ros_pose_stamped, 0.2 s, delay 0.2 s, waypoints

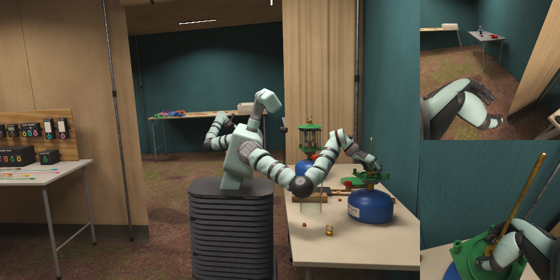R 644 -296 203, 39 27 -88, 65 -76 5, 35, tips 12 14 104, 18 62 105, 3 62 105. L -2 622 227, 64 -20 -74, -7 -98 19, 30, tips 13 -18 104, 18 -61 105, 3 -60 105. Base. Camera 218 -1738 638, -19 97 -18, 98 18 -7
right_pose: {position: {x: 0.6436, y: -0.2958, z: 0.2034}, orientation: {x: -0.909, y: -0.339, z: -0.235, w: 0.062}}
right_gripper: {position: 0.0349}
right_thumb: {thumb_x: 0.0119, thumb_y: 0.0143, thumb_z: 0.1043}
right_index: {index_x: 0.0180, index_y: 0.0617, index_z: 0.1054}
right_middle: {middle_x: 0.0035, middle_y: 0.0619, middle_z: 0.1050}
left_pose: {position: {x: -0.0020, y: 0.6215, z: 0.2272}, orientation: {x: 0.932, y: -0.001, z: 0.346, w: 0.105}}
left_gripper: {position: 0.0301}
left_thumb: {thumb_x: 0.0128, thumb_y: -0.0179, thumb_z: 0.1043}
left_index: {index_x: 0.0178, index_y: -0.0607, index_z: 0.1052}
left_middle: {middle_x: 0.0034, middle_y: -0.0605, middle_z: 0.1054}
base: {forward: 0.0000, left: 0.0000, turn_left: 0.000}

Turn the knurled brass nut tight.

right_pose: {position: {x: 0.6102, y: -0.3063, z: 0.2036}, orientation: {x: -0.909, y: -0.339, z: -0.237, w: 0.061}}
right_gripper: {position: 0.0323}
right_thumb: {thumb_x: 0.0128, thumb_y: 0.0162, thumb_z: 0.1042}
right_index: {index_x: 0.0178, index_y: 0.0617, index_z: 0.1052}
right_middle: {middle_x: 0.0037, middle_y: 0.0616, middle_z: 0.1052}
left_pose: {position: {x: -0.0025, y: 0.6215, z: 0.2274}, orientation: {x: 0.932, y: -0.001, z: 0.346, w: 0.105}}
left_gripper: {position: 0.0302}
left_thumb: {thumb_x: 0.0129, thumb_y: -0.0177, thumb_z: 0.1043}
left_index: {index_x: 0.0177, index_y: -0.0602, index_z: 0.1052}
left_middle: {middle_x: 0.0035, middle_y: -0.0610, middle_z: 0.1054}
base: {forward: 0.0002, left: -0.0001, turn_left: 0.000}
